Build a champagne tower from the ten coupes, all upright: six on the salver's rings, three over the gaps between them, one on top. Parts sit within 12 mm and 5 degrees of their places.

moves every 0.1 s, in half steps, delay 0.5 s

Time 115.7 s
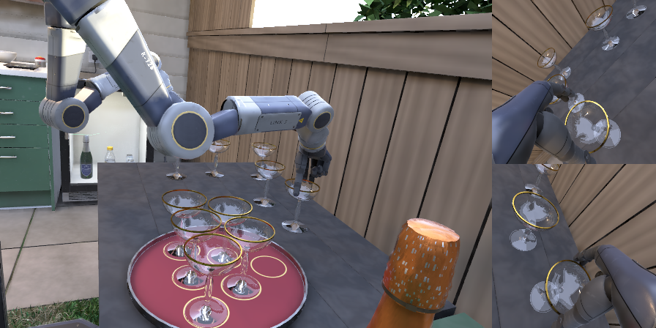C518 R545578457500600500542500591096t515488623i524606624m506607625r490540566l478539559e473535389 L452570528500600500401500486096t515512623i524395624m507394626r490460566l478461560e385552473

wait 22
Rt500507502i500498501m500497501
R498500500500498500500t500510501i500495501m500494500
Rt500509501
Rt500505500i500495500m500496500
Rt500498500i500499500m500495500
Rm500495500
Ri500501500m500495500
Rm500495500
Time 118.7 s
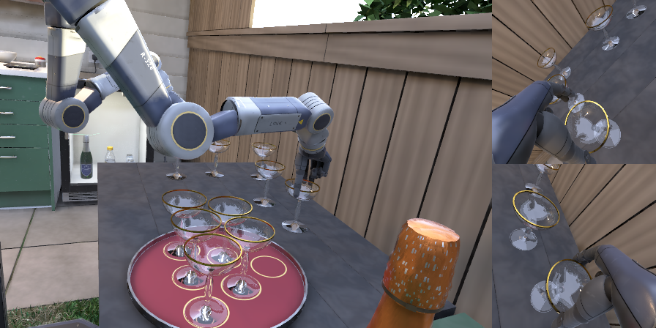C518 R545578457500600500541500591090t515496624i524601625m506601625r490540566l478539559e473535390 L452570528500600500401500486096t515512623i524395624m507394626r490460566l478461560e385552473

Rt500504501i500499500m500499500
Rt500510502i500496501m500497500r500500498l500500499
Rt500516502i500493501m500494500r500500497l501500497
R498494498t500516502i500493502m500492500
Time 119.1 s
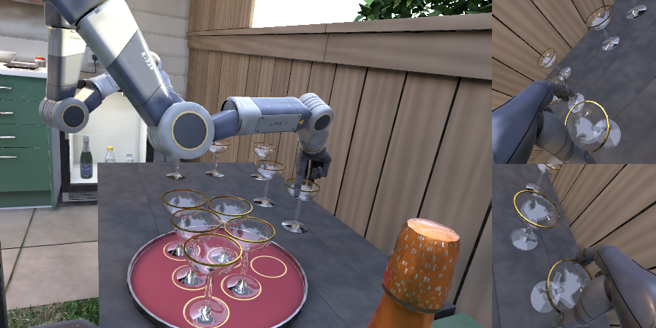C518 R545578457500600500541500591090t515493624i524600625m506596625r490540566l478539559e473535389 L452570528500600500401500486096t515512623i524395624m507394626r490460566l478461560e385552473

R498478498500498500500m500491500r500500497l501501497
R498460496500494500500i499493501r500500497l501501498e514490493
R491456482500486500500t500513501l501500498
R482464459500480500500r500500497l500500498
R473476435502476500500
R466488414500472500500r500501497l500500498
